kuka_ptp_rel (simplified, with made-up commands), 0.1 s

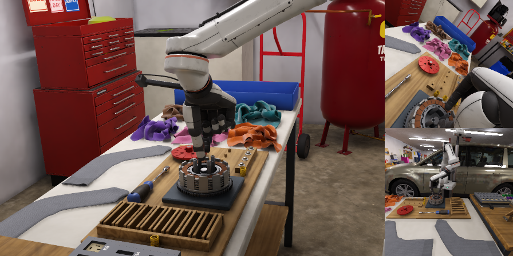R joints -29 25 93 -67 88 88, 626 145 132, 1 -5 -100, 35 -94 5, 10, tips 22 44 176, 22 89 178, 9 61 102, -14 58 92, -30 56 81. Torso joints 453. Base. Camera 11 933 506, 61 -74 -30, -78 -63 -4

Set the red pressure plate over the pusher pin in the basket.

PTP_REL {A1 0.55, A2 0.36, A3 -0.68, A4 -0.05, A5 -0.10, A6 -0.57}
GRIP(6.3)
SET_thumb({thumb_x 1.0, thumb_y 0.5, thumb_z -1.0})
SET_index({index_x 1.0, index_y -1.0, index_z -1.0})
SET_middle({middle_x 0.9, middle_y 0.1, middle_z -1.1})
